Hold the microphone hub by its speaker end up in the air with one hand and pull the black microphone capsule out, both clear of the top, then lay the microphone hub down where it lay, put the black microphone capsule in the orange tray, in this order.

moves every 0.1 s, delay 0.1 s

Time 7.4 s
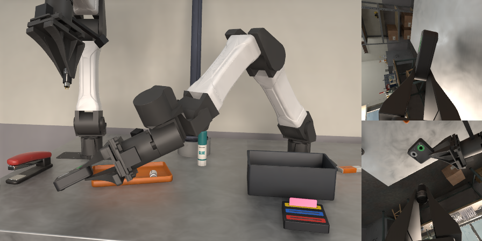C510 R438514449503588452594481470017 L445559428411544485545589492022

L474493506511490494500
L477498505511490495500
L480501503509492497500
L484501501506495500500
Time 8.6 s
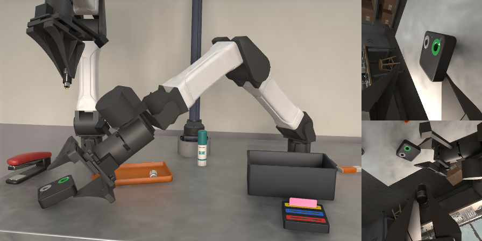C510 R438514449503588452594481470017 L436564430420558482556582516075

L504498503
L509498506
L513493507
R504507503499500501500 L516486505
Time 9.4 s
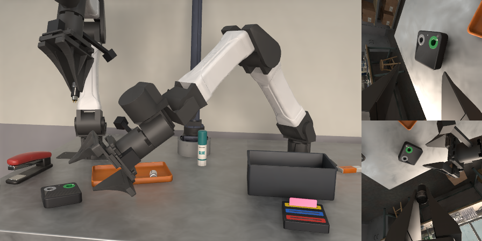C510 R443526453497587450594486470017 L448559434419556482554583515075

R517543518497502506500 L533469505
R517543517497502507500 L537469503
R516545518497501507500 L540469501
R513546517497501506500 L539471500
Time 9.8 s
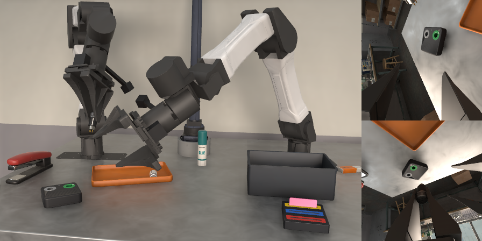C510 R450543461489584447595493468017 L462547435419556481554583515075

R511547516497501505500 L535473499
R510542513498501504500 L525481500
R508535510498501503500 L513491501
R504522505
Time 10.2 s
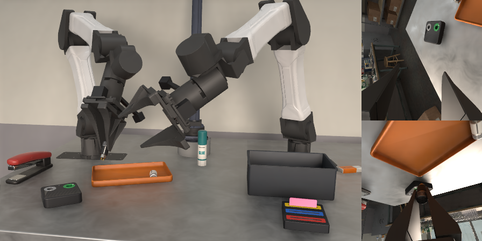C510 R454560466483582445594497467017 L472539434419556482554583515075

R501511502499500502500
R500504501
hold
R500501500500500500509 L502499501
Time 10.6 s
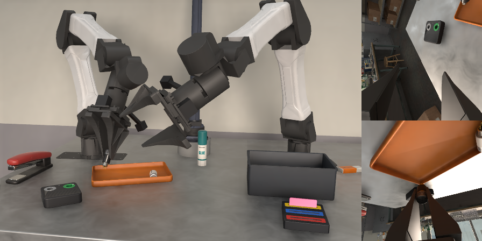C510 R455563467482582445594499467017 L472539434419556481554583515075

R500505499500500500509
R501512500500500500509
R501517500501500500509
R500518500501500500509
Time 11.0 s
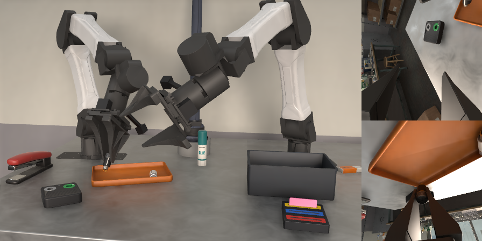C510 R455567467482582445594499467018 L472540434419556482554583515075

R502517502500500500509
R502515505500500500509
R502512507500500500509
R501512508501500500509
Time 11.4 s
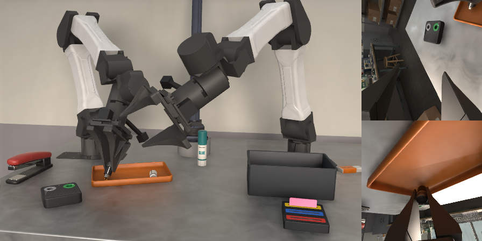C510 R456571468483582445594498467018 L472540434419556482554583515075

R500512508501500501509
R499510506501500501513
R498507505
hold
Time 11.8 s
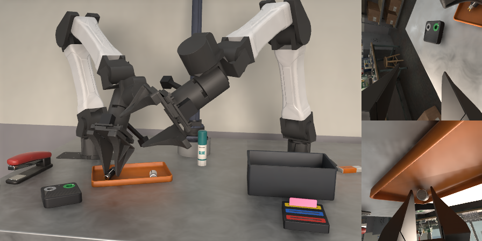C510 R456574470483582445594498467031 L472540434419556482554583515075

R499496503
R500487504
R501473504
R502461504500501500540
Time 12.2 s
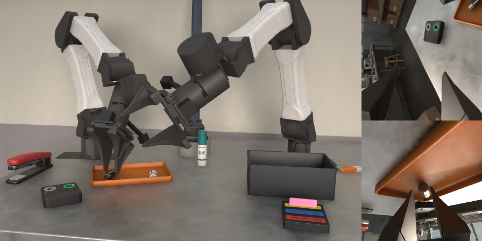C510 R456569471482582446594499467031 L472540434419556482554583515075

R502454505499501500540
R502456506499500500531
R500468505
R499484503
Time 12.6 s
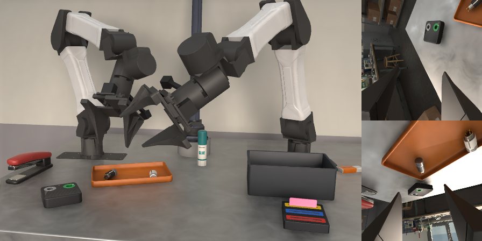C510 R457553473482582446594499467075 L472540434419556482554583515075

hold
hold
hold
hold
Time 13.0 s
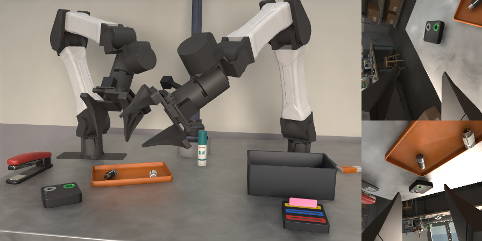C510 R457553473482582446594499467075 L472540434419556482554583515075

hold
hold
hold
hold
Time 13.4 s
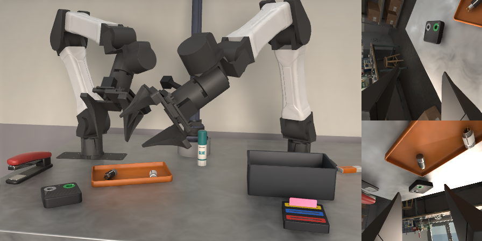C510 R457553473482582446594499467075 L472540434419556482554583515075

hold
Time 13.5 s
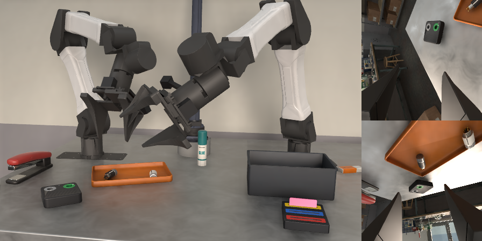C510 R457553473482582446594499467075 L472540434419556482554583515075

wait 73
R501498499
hold
hold
R500498499
hold
hold
hold
hold
hold
hold
hold
hold
hold
hold
hold
hold
hold
hold
hold
hold
hold
hold
hold
hold
hold
hold
hold
hold
hold
hold
hold
hold
hold
hold
hold
hold
hold
hold
hold
hold
hold
hold
hold
hold
hold
hold
hold
hold
hold
hold
hold
hold
hold
hold
hold
hold
hold
hold
hold
hold
hold
hold
hold
hold
hold
hold
hold
hold
hold
hold
hold
hold
done
